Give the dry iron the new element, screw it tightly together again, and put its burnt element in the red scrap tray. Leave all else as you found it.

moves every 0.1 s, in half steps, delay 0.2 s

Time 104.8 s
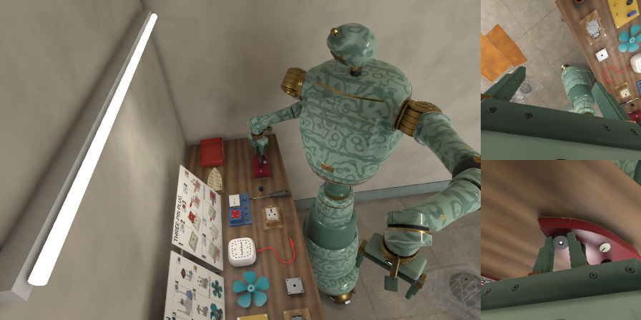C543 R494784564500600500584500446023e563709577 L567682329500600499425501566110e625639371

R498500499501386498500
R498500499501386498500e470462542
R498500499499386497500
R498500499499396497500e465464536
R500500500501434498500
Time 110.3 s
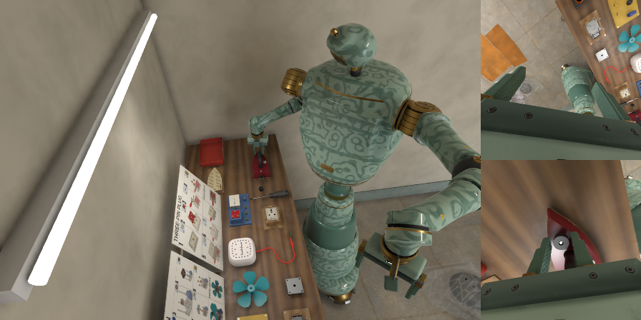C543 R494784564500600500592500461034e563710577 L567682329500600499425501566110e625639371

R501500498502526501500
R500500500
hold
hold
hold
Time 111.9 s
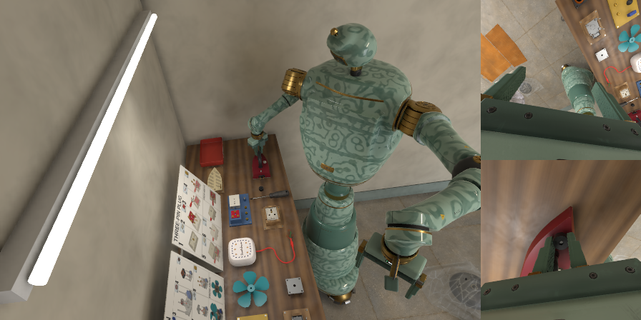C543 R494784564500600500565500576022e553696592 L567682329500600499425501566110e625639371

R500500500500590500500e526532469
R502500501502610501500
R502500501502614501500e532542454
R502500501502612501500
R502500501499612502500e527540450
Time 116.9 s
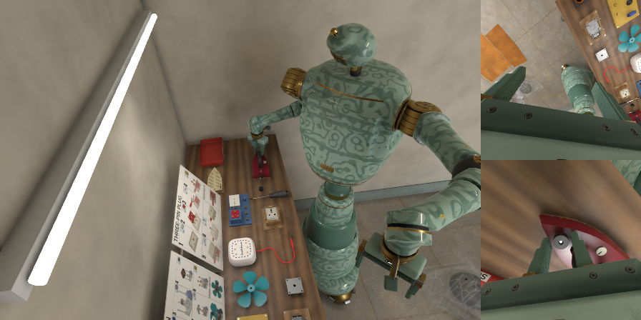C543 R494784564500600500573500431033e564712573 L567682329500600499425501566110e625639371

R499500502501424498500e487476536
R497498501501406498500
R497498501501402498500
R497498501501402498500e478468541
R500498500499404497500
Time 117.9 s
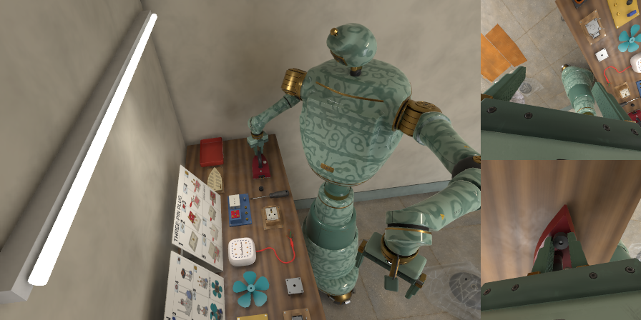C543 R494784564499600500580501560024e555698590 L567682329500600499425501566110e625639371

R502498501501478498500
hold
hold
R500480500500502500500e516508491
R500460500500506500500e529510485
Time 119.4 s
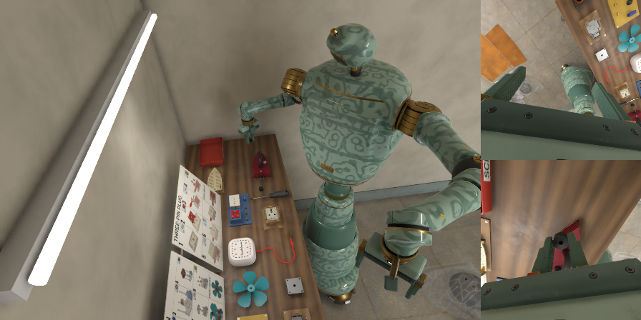C543 R480769574501600499584500554024e549706584 L567682329500600499425501566110e625639371

R499596504501534503500e492534465
R502590501501530503500e489530466
R502568501502518501500e491522473
R503542499502508501500
R503520499
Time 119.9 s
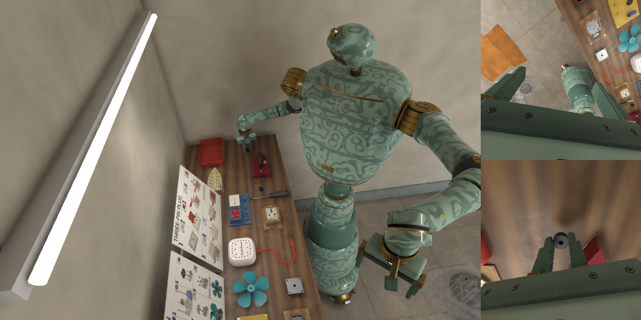C543 R477792577500600500597500526024e545715576 L567682329500600499425501566110e625639371

hold
hold
hold
R500500500500500500510
R500500500500500500509
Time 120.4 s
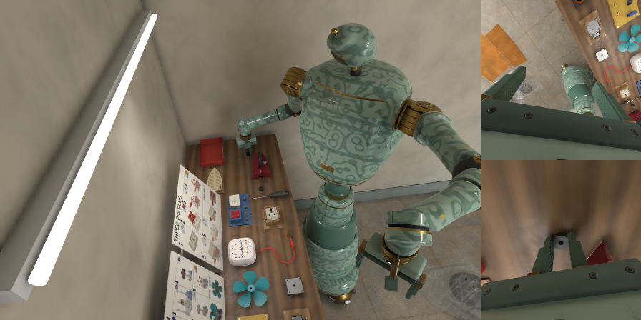C543 R477795576500600500597500525026e545716575 L567682329500600499425501566110e625639371

hold
R500500500
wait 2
R500472500500502500500
R500442500500506500500
R503416499500508500500
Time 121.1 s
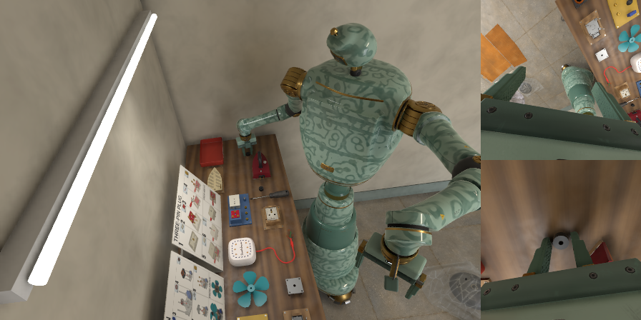C543 R477793576500600500597500524033e546715575 L567682329500600499425501566110e625639371

R505406493500510500500e516476525
R513408477500512500500e520480520
R527420457500512500511e526482516
R541446436501512498500e530490505
R548470422499512497500e533500491
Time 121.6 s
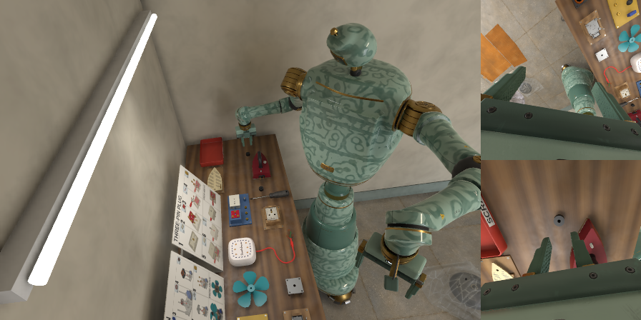C543 R480770572499600501599501515044e551709581 L567682329500600499425501566110e625639371

R553488413498510499500e535508479
R553496415500510500500e533512474
R544498427500508500500e527514474
R533500446498506499500e519512477
R520500469
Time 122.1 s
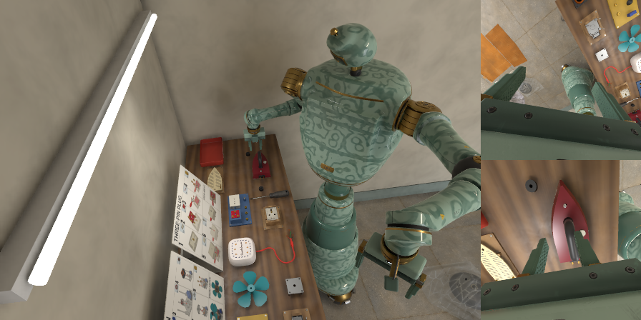C543 R493766549499600501600501505044e560711576 L567682329500600499425501566110e625639371

hold
hold
hold
R501526498
R501550498501498498500
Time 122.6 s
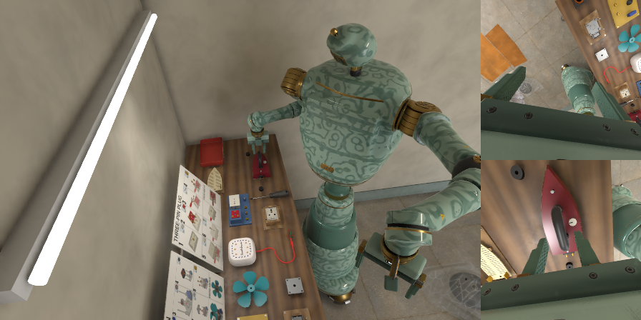C543 R495766547500600500600500504044e562712574 L567682329500600499425501566110e625639371

R501554498
R500542500
R500524500
hold
hold
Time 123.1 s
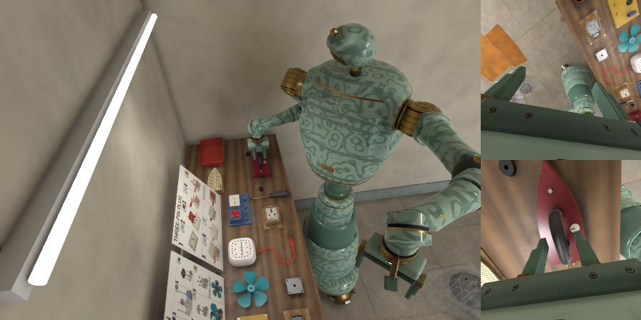C543 R495777546501600500600499505044e562714571 L567682329500600499425501566110e625639371

R502500501500500500460
R500500500500500500460
R500500500500500500460
R500498500500500500482
hold
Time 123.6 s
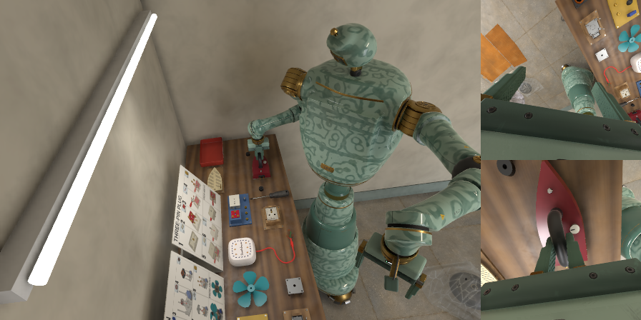C543 R495777546501600500600499505018e562714571 L567682329500600499425501566110e625639371

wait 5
R500478500e504498500
R500458500e502494505
R500444500e499490515
R500440500e493490519
R500460500e494492515
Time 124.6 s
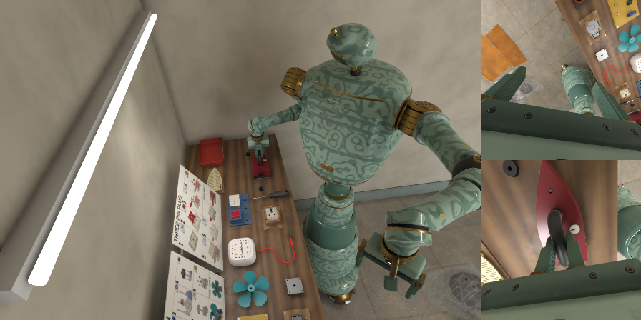C543 R495768546500600500600499505018e562713572 L567682329500600499425501566110e625639371

R500486500
hold
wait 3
R500500500
hold
hold
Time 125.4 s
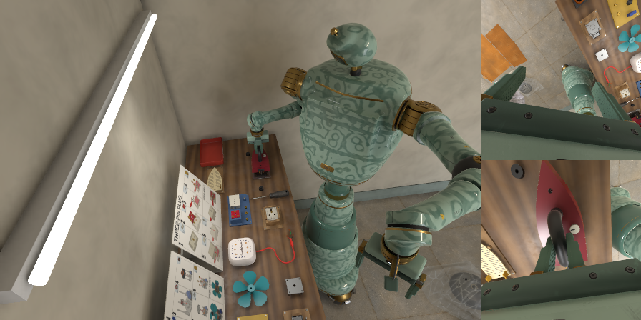C543 R495765546501600500600499505018e561712574 L567682329500600499425501566110e625639371

hold
R487490500
R468484499
R437488498
R412494497499500502500
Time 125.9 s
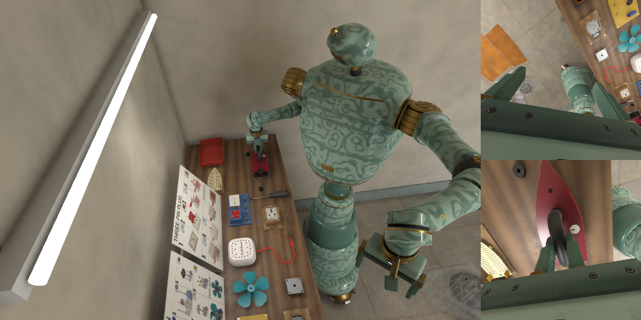C543 R492763546501600500600499505018e557713575 L567682329500600499425501566110e625639371

R400498499e404516494
R400502499e409516486
R422520499e432516477
R448540498e459518472
R475558499e487520472
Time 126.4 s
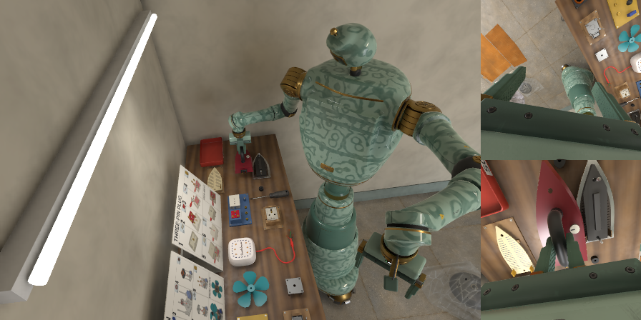C543 R467767545501600500600499505018e534716574 L567682329500600499425501566110e625639371

R493564502e503516475
R501554503e509512482
R504536501
R504516500
R503504499
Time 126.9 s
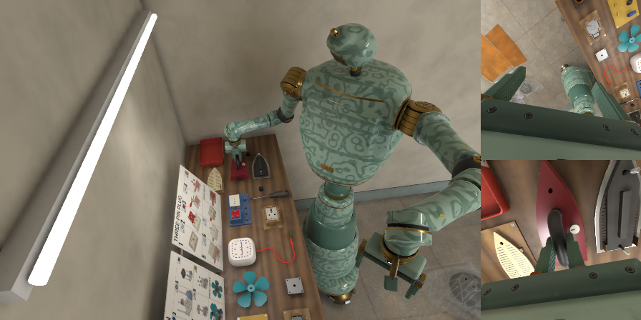C543 R465780545500600500600500505018e533720568 L567682329500600499425501566110e625639371

hold
hold
R502500501500500500520
hold
hold
hold
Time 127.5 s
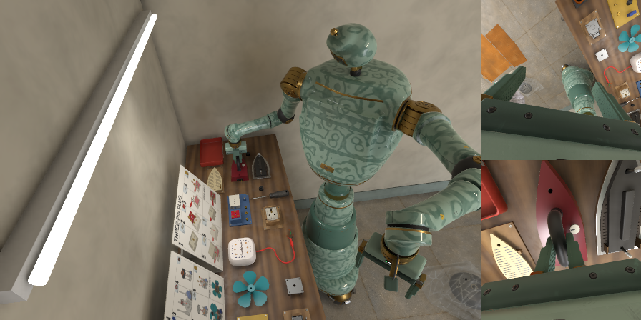C543 R465780545500600501600500505038e533720568 L567682329500600499425501566110e625639371

hold
hold
R500472500
R502446501
R508442501
R520452499500500500497
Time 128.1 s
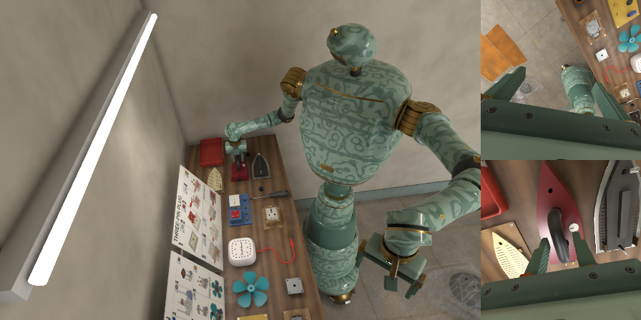C543 R465774545500600501600500505038e533719570 L567682329500600499425501566110e625639371

R549472501e540494513
R576490502e572494507
R593502502e590490505
R599508503e596486501
R588530503e591488491
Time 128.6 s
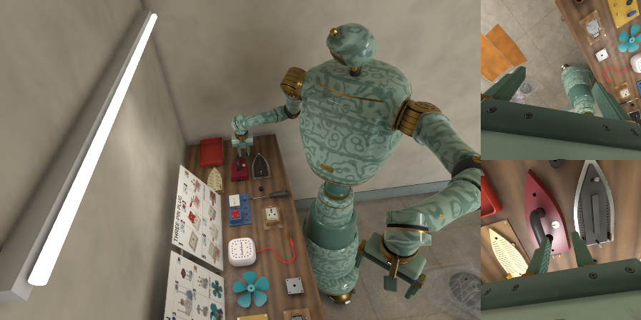C543 R482768546500600500600500505035e546717573 L567682329500600499425501566110e625639371

R570550502e573492482
R542560503e544498480
R518554502e516504485
R504532501e503504491
R500512500
